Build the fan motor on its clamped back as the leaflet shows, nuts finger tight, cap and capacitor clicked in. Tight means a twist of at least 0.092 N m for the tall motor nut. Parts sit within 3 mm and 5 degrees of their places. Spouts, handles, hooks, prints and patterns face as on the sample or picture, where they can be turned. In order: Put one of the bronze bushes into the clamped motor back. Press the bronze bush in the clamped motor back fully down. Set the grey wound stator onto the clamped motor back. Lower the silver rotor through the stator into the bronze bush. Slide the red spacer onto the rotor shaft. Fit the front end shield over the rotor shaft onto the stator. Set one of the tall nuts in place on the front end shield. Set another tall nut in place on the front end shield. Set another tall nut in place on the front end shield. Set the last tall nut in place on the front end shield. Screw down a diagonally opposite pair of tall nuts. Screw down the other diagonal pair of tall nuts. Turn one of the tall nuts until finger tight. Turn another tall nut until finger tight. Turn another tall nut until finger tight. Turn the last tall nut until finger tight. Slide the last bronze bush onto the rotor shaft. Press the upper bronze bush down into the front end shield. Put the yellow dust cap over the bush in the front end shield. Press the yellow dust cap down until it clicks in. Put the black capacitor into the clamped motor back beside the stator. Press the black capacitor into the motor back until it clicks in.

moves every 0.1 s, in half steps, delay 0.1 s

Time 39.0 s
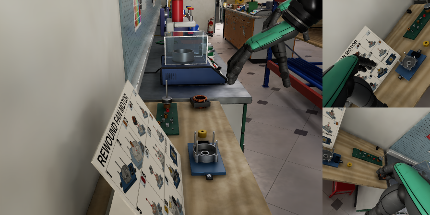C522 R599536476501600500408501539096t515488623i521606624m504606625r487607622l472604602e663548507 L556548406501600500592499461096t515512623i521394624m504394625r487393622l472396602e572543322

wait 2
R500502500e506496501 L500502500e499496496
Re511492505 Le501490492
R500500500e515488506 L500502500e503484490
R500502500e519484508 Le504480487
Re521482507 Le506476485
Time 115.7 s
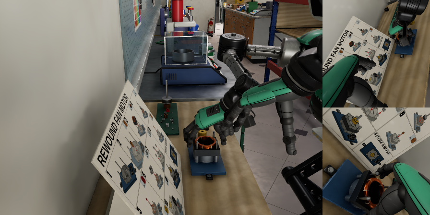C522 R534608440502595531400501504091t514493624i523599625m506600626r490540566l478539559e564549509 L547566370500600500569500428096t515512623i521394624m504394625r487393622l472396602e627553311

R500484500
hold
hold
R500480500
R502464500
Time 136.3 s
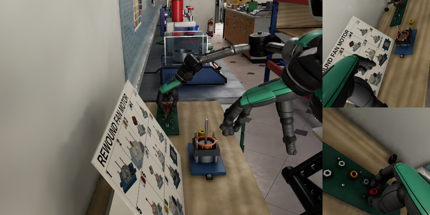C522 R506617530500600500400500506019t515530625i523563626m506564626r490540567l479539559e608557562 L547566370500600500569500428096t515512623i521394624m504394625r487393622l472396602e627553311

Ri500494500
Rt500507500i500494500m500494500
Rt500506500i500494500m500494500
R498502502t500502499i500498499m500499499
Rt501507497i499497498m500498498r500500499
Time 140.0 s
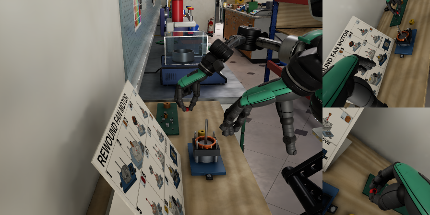C522 R523593475498600498400498506006t515537624i524557625m507558625r490543556l478542551e589547550 L547566370500600500569500428096t515512623i521394624m504394625r487393622l472396602e627553311

R532466399498498500500e447470434
R532464399e450470428
R532468405498500502500e456470427
R526480422
R519494445
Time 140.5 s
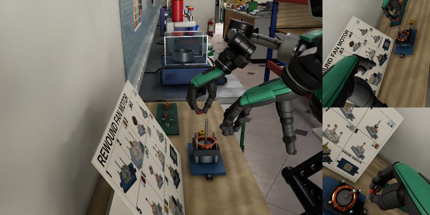C522 R532584448496600498400496505006t515537624i524557625m507558625r490543556l478542551e576539532 L547566370500600500569500428096t515512623i521394624m504394625r487393622l472396602e627553311

R509500473
hold
R500500500
hold
hold
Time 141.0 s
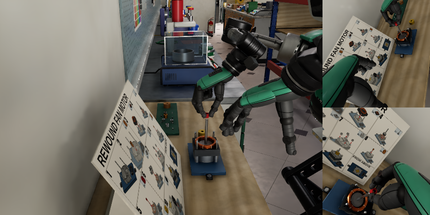C522 R534583441496600497400496506006t515537624i524557625m507558625r490543556l478542551e572538525 L547566370500600500569500428096t515512623i521394624m504394625r487393622l472396602e627553311

R502502500
R502506500502500498500
R502508500
R502508500
R500508500
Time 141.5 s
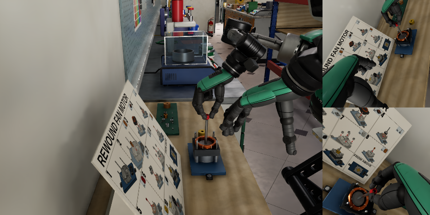C522 R534584440497600498400497505006t515537624i524557625m507558625r490543556l478542551e572538525 L547566370500600500569500428096t515512623i521394624m504394625r487393622l472396602e627553311

R500512500
R500522500
R500534500
R500542500
R500546500e496516501
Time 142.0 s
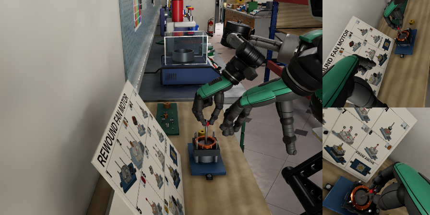C522 R534591440497600498400497505006t515537624i524557625m507558625r490543556l478542551e571541525 L547566370500600500569500428096t515512623i521394624m504394625r487393622l472396602e627553311

R500548500e496516499
R500546500e496516499
R500536500
R500526500
R500522502
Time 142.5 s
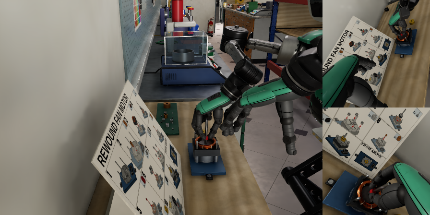C522 R534602440497600498400497505006t515537624i524557625m507558625r490543556l478542551e570545525 L547566370500600500569500428096t515512623i521394624m504394625r487393622l472396602e627553311

R500518500
R500510500
hold
hold
hold
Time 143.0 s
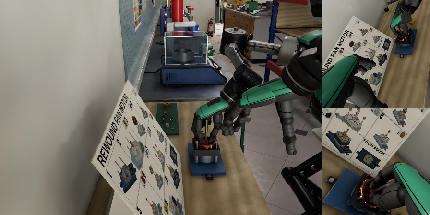C522 R534605440497600498400497505006t515537624i524557625m507558625r490543556l478542551e570547525 L547566370500600500569500428096t515512623i521394624m504394625r487393622l472396602e627553311

hold
Li501500500r500508501l500501501
Li502500500m501500500r500538496l502520507
Lm502500500r502563471l505552499
Li502500500r502555450l507563472
Lr502529450l505543453
Lr501506474l502516460
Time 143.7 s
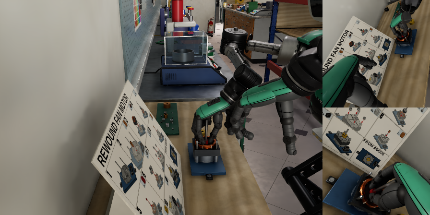C522 R534605440497600498400497505006t515537624i524557625m507558625r490543556l478542551e570547525 L547566370500600500569500428096t515512623i523395624m506394625r489454596l476446602e627553311

Ll500501483
Lr501500498l501500497
Rt501504498i499498499m500498499 L488504485500496500500t500495501i500507501m500505500r500500496l501499497
Rt500501500i500499500m500499500 L469514460500486500500
Rt500499500i500501500m500501500 L450522438500480500500m500505500
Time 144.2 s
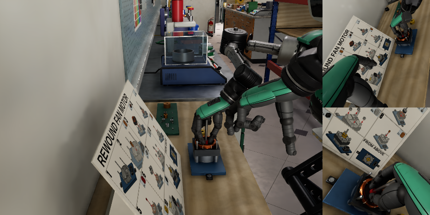C522 R534605440497600498400497505006t515536624i524557625m507558625r490543556l478542551e570547525 L546566369500600500570500428096t515511623i524396625m506395625r490460568l479462563e626554311

Rt500499500i500502500m500502500 L440526427500476500500t500495501m500501500l500500499
R500478500t500498500i500502500m500503500 L438526423500474500500t500487502i500505501m500505500r500499498l500500498
R500440500t500497500i500503500m500503500 L438526423500474500500t500498500i500499500m500502500r500499500l500500499
R500408502m500503500e510456503 L436526423500474502500i500499500r500500501
R502394504m500501500r500499502l500499501 L436526421498474502500t500506499r500500501
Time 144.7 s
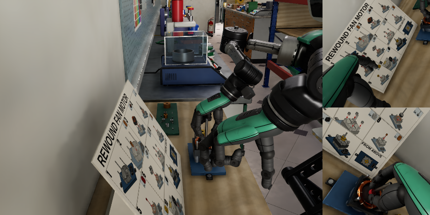C522 R534602440497600498400497505011t515534625i524559625m507560625r490543556l478542551e570545525 L533572352501600501582500443083t515501625i524404626m506401625r490460565l479461559e625554311

R506398513r500498506l501498506 L434530424498474502500
R507418525500496498500r500498505l500499504 L431532430500474502500
R510438547502486498500r500499507l500499503 L426536441500474500500
R513454571502474498500r500499505l501498503e553500582 L419542452498478500500
R518466591500466498500i499501500l501498503e571514600 L415546466498484502500e438488518
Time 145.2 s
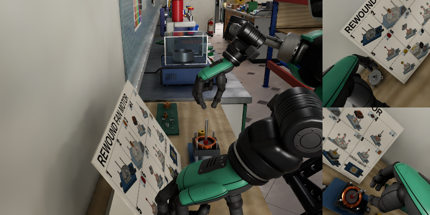C522 R535577444497600498400497503015t515532625i524561625m507562625r490541561l478540555e576536531 L515581332500600501593500464089t515505624i524402626m506401625r490460566l479461559e616552312

R523478602500464498500r500500502e586528604 L413548479498486502500e433486525
R526486608502464498500r500500501l500500501e597536597 L414552487498488502500
R524488610502464498500l500501501 L412558493498488502500
R522486610502464498500 L425560495498490502500
R524488610502462498500l500501501 L443562499498494502500
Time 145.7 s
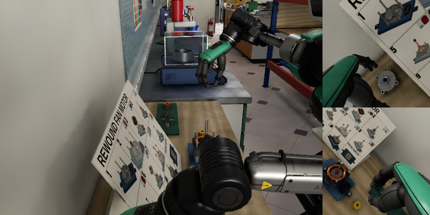C522 R542570473499600498405498469015t515532625i523562625m507562625r490540566l479538558e600544557 L490596325501600500598499479089t515505624i524402626m506401625r490460566l479461559e597550320

R526486610502462500500 L464562501500496502500
R526486610502464500500 L482562500
R524486606502466498500 L492546499
R521488598502466498500 L498522500
R515490573502474500500
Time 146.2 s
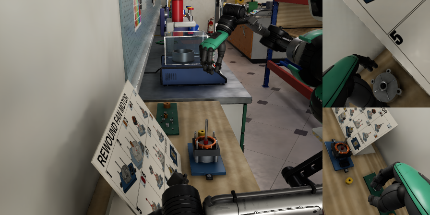C522 R548566502499600499420499440015t515532625i523562625m507562625r490540566l478539559e626552567 L481612324500600500598500482089t515505624i524402626m506401625r490460566l479461559e588556326

R508496533502488500500
hold
R500500498
hold
L500504500
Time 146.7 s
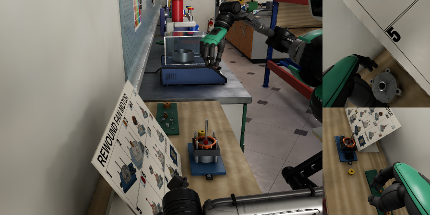C522 R550565511500600500428500431015t515532625i523562625m507562625r490540566l478539559e631553567 L481613324500600500598500482089t515505624i524402626m506401625r490460566l479461559e588556326

L498512500
L498520498
L498522498
L500522500
L500520500
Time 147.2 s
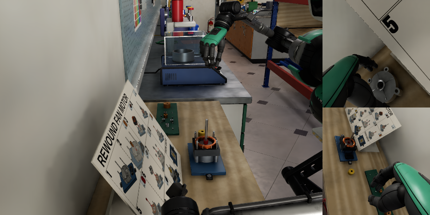C522 R550565511500600500428500431015t515532625i523562625m507562625r490540566l478539559e631553567 L481616324500600500598500482089t515505624i524402626m506401625r490460566l479461559e587558327

L500514500
hold
L502502500
hold
hold
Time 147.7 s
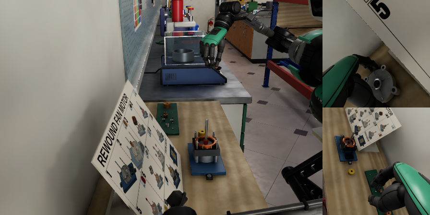C522 R550565511500600500428500431015t515532625i523562625m507562625r490540566l478539559e631553567 L481620324500600500598500482089t515505624i524402626m506401625r490460566l479461559e587559327

Lt500495500i500504500m500505500
hold
Li500504500m500505500
L502498502t500496500i500504500m500505500
Lt500495500i500504500m501505500
Li500504500m501505500
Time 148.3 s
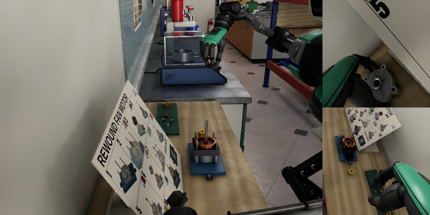C522 R550565511500600500428500431015t515532625i523562625m507562625r490540566l478539559e631553567 L481620324500600500598500482078t515500624i524407626m506407625r490460566l479461559e587559327

Lt500496500i500504500m500505500
Lt500496500i500504500m500501500
Lt500501500i500504500
L500498500t500497500i500501500m500502500
L500490500t500490500i500503500m500506499r500500498l500500499
L500482500t501481500i499506500m500508499r500500497l501500497
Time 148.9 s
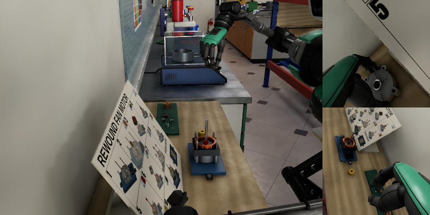C522 R550565511500600500428500431015t515532625i523562625m507562625r490540566l478539559e631553567 L481619324500600500598500482071t515497624i524412625m506411625r490460566l479461559e588559327

L500478500t501481499i499507500m500509499
L500480500t501481499i499509500m500510499r500500497
L500486500r500500497l501499498
Lt500482499l500500498
Lr500500497l500500498
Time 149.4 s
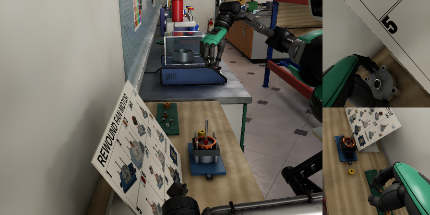C522 R550565511500600500428500431015t515532625i523562625m507562625r490540566l478539559e631553567 L481615324500600500598500482067t516494625i524412625m506411625r490460562l479460556e588558326

Ll500500498
L506496501
L531482502r500499497l500499498
L561468500500498500500
L585456501500496500500e590476448
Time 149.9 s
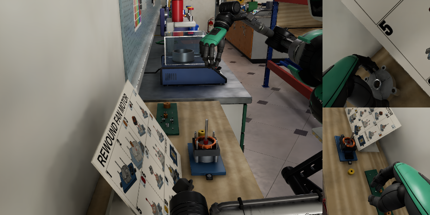C522 R550565511500600500428500431015t515532625i523562625m507562625r490540566l478539559e631553567 L484614324500600500598500482067t515494624i524412625m506411625r490460559l479460553e591557324

L597450504r500499499l500499499e599484451
L600448509502496500500e600496459
L599450518
L593446533500498498500r499499499
L589450549500496498500
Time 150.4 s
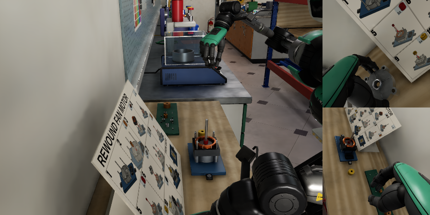C522 R550565511500600500428500431015t515532625i523562625m507562625r490540566l478539559e631553567 L508601326499600500599501486067t515494624i524412625m506411625r490458557l478459551e616555312

L575456569502496498500
L559462585502496498500
L539470598502496498500
L526476606500494498500
L516480611
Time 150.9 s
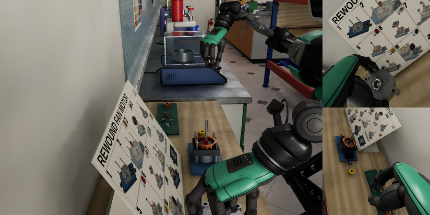C522 R550565511500600500428500431015t515532625i523562625m507562625r490540566l478539559e631553567 L526590345499600501599501490067t515494624i524412625m506411625r489458556l478458551e628557310

L510482614502496500500
L508484614502496500500
L510484612502496500500e431472515
L510486612e424468524
L510484610500496500500e422464534
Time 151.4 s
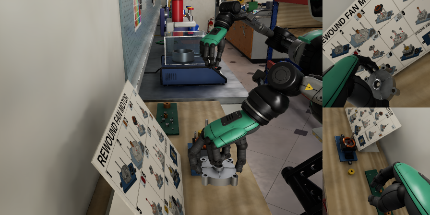C522 R550565511500600500428500431015t515532625i523562625m507562625r490540566l478539559e631553567 L529585376499600501600501494067t515494624i524412625m506411625r489458556l478458551e614551313

L510484610500496500500e417462543
L508482612502496500500e416460551
L508488612502496500500e417462559
L508488612500496500500e418462569
L506492612500498500500e422464581
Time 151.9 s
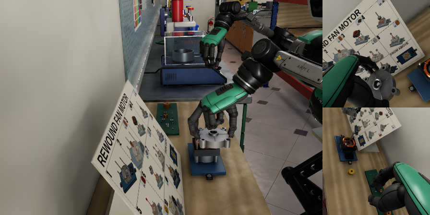C522 R550565511500600500428500431015t515532625i523562625m507562625r490540566l478539559e631553567 L532581409499600501600501498067t515494624i524412625m506411625r489458556l478458551e592541325

L504496612
L503498606
L502500598
L501508574
L502514546e479496543
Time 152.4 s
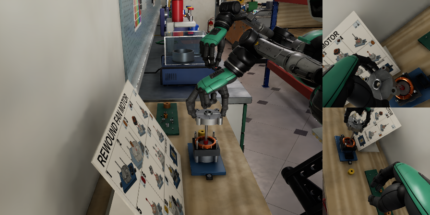C522 R550565511500600500428500431015t515532625i523562625m507562625r490540566l478539559e631553567 L533581435499600501600501499067t515494624i524412625m506411625r489458556l478458551e573534349

L501510520e493494521
hold
hold
hold
L500506498
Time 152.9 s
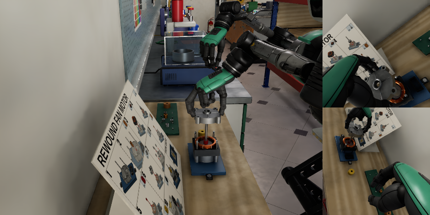C522 R550565511500600500428500431015t515532625i523562625m507562625r490540566l478539559e631553567 L533583441499600501600501499067t515494624i524412625m506411625r489458556l478458551e571533354

L500514498502498500500
L500516498
L502514498
L502514498
L500516500
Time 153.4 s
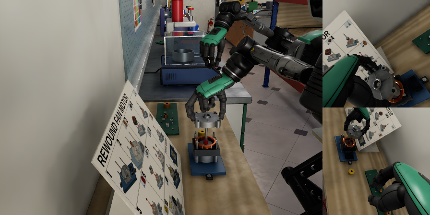C522 R550565511500600500428500431015t515532625i523562625m507562625r490540566l478539559e631553567 L533586441499600502600501499067t515494624i524412625m506411625r489458556l478458551e570535354

L500524500
L500532502
L500536502
L500536502
L500522500
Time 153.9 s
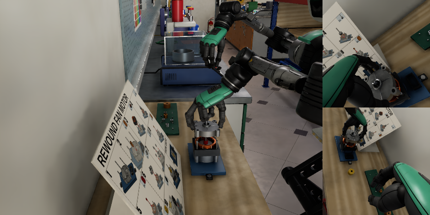C522 R550565511500600500428500431015t515532625i523562625m507562625r490540566l478539559e631553567 L533593441499600502600501499067t515494624i524412625m506411625r489458556l478458551e569538354

hold
hold
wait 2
L500500500498500500500
L500504502
L500506502
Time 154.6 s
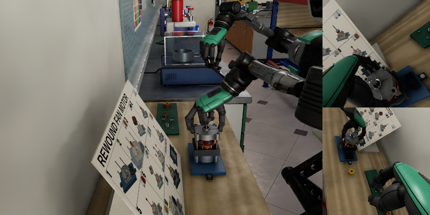C522 R550565511500600500428500431015t515532625i523562625m507562625r490540566l478539559e631553567 L533597441499600502600501499067t515494624i524412625m506411625r489458556l478458551e568540354

L500508500
L500510500
L500514500
L500520500e498504502
L500524500e498504502
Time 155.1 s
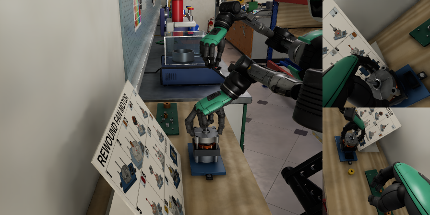C522 R550565511500600500428500431015t515532625i523562625m507562625r490540566l478539559e631553567 L533599441499600501600501499067t515494624i524412625m506411625r489458556l478458551e568541355

L500522500
R500500500 L500516500
L500508500
hold
hold
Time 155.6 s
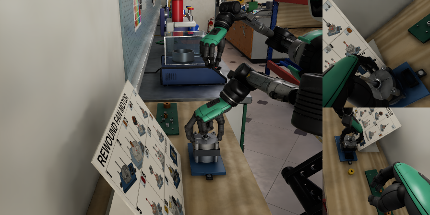C522 R550565511500600500428500431015t515532625i523562625m507562625r490540566l478539559e631553567 L533604441499600501600501499067t515494624i524412625m506412625r489458556l478458551e567542355

Lt501491500i500504500m500505500
Lt500501500i500501500m500501500
Li500499500m500499500
Lt500501500i500498500m500498500
Lt500501500i500497500m500497500
Lt500502500i500497500m500497500
Lt500508500i500493500m500493500r500500503l500501501
Lt500507500r500501504l501503503
Lr501503504l501502505
Lt500501500r500501505l501501503
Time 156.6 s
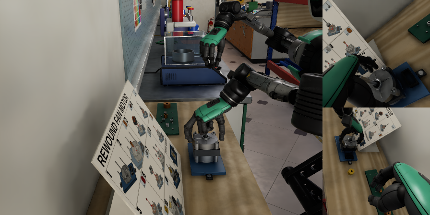C522 R550565511500600500428500431015t515532625i523562625m507562625r490540566l478539559e631553567 L533604441499600501600501499084t515503624i524404626m506404625r490458558l478460552e567542355

Lr500500504l500500502
Lr500500504l500500502
L500492500r500500502
L502482500r500500502
L502472500r500500502l501500502
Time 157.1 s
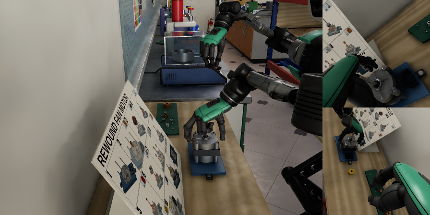C522 R550565511500600500428500431015t515532625i523562625m507562625r490540566l478539559e631553567 L533604441499600501600501499086t515504624i524403625m506403625r490460564l478461557e567542355

L500470500
L500476500
Ll500500501
hold
hold
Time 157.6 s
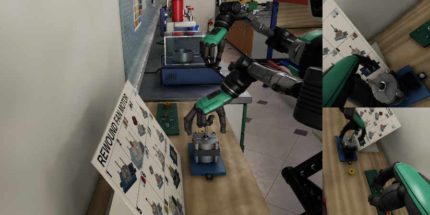C522 R550565511500600500428500431015t515532625i523562625m507562625r490540566l478539559e631553567 L533598441499600501600501499086t515504624i524403625m506403625r490460566l479461559e568540355

R477522491500508500500t500498500i500501500m500501500 L502484486500504500500
R454546484500516500500 L506468469500510500500
R438560476500520500500 L511462442500518500500e542490430
R432566474502522500500 L516464421500526500500e563496405
R432568472502524500500e451498494 L519462409500530500500e578506397
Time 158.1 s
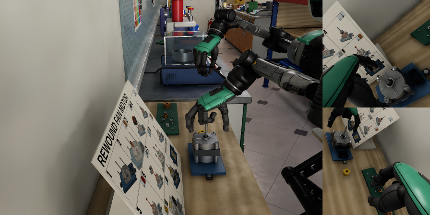C522 R544572509500600500423500436017t515530625i523563625m507563625r490540566l478539559e626553567 L534594437499600501600501494086t515504624i524403625m506403625r490460566l478461559e573539347

R432566472500524502500 L520460407500530500500
R432566474501524504500 L520460407498530498500
R432570474500524502500 L521462409498530498500
R430568477500524502500 L519460409498530498500
R430568475500524502500 L518460407500530500500
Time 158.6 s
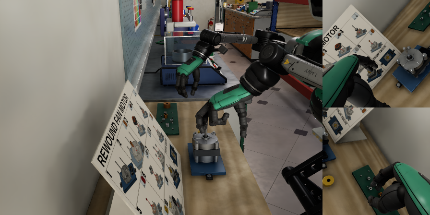C522 R526590502501600500411501454018t515530625i523563625m507563625r490540566l478539559e611554563 L539583412499600501595501468086t515504624i524403625m506403625r490460566l478461559e596543322

R432568474500524502500e438508470 L518462407500530500500
R434566476500524502500e439508467 L518462407498530498500
R447556481501518504500e452510472 L519460409498530498500
R466548486500512502500 L519462411498530500500
R483526494 L517462415498528500500
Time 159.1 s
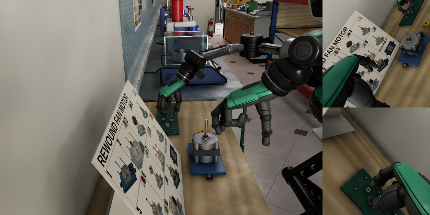C522 R508608496501600500403501474018t515530625i523563625m507563625r490540566l478539559e596557556 L544573387500600501582501443086t515504624i524403625m506403625r490460566l478461559e619551312

L515468426498526498500
L510480454498516498500
hold
hold
hold
